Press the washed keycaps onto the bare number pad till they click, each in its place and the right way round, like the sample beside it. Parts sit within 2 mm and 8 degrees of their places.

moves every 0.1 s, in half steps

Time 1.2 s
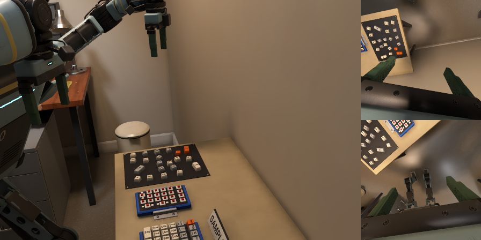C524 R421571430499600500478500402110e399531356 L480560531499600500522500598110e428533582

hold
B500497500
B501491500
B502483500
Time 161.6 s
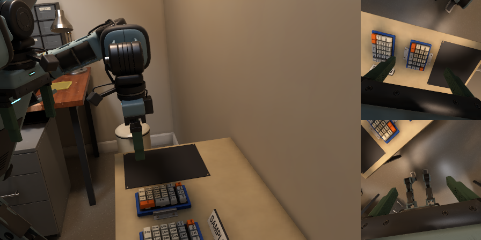C524 R419571410499600500478500402110e398531337 L468596428500600500481500598109e450541504

hold
hold
hold
hold
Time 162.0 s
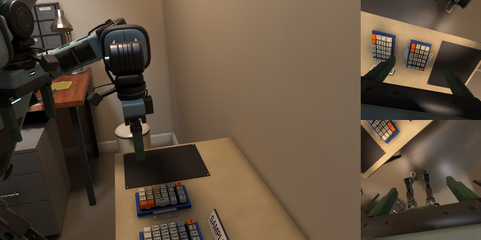C524 R419571410499600500478500402110e398531337 L468596428500600500481500598109e450541504

hold
hold
hold
hold
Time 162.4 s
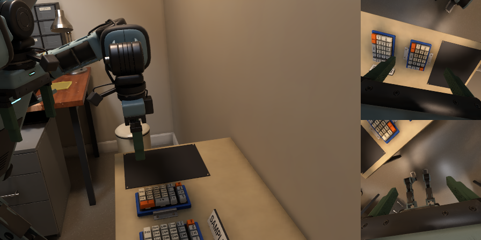C524 R419571410499600500478500402110e398531337 L468596428500600500481500598109e450541504

done
